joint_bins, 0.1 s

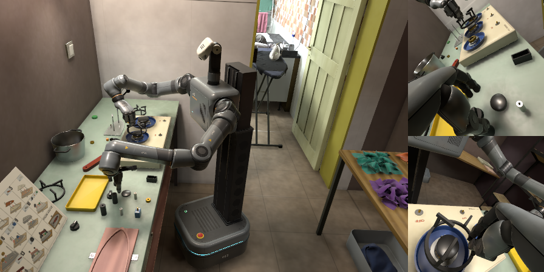R joints 36 59 -16 114 114 -96 -50, 458 -166 979, -8 8 -99, -29 95 10, 0, tips 17 39 123, 24 54 125, 6 53 124, -14 43 56. L joints 55 49 -36 71 103 -91 -72, 620 222 897, -2 -2 -100, 16 99 -2, 55, tips 17 -11 123, 27 -82 125, 6 -82 125, -13 -40 67. Torso joints 598. Base. Camera 770 1312 1762, -40 -77 -50, -90 44 4

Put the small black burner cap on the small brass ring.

128 127 127 126 129 127 126 0 127 128 128 128 128 128 128 128 128 128 128 128 126 129 128 132 128 129 130 146 128 128 128 128 128 128 128 128 128 128 128 128 128 128 128 128
